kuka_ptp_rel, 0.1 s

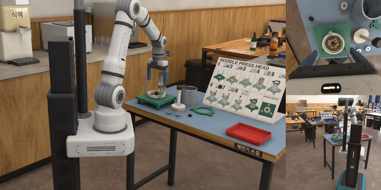R joints -53 15 112 0 54 11, 333 367 144, -1 -1 -100, 67 -74 0, 110. Torso joints 392. Base. Camera 49 -1415 656, 11 94 -32, 99 -11 3

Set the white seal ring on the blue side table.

PTP_REL {A1 0.00, A2 1.48, A3 1.00, A4 0.00, A5 -2.49, A6 0.00}
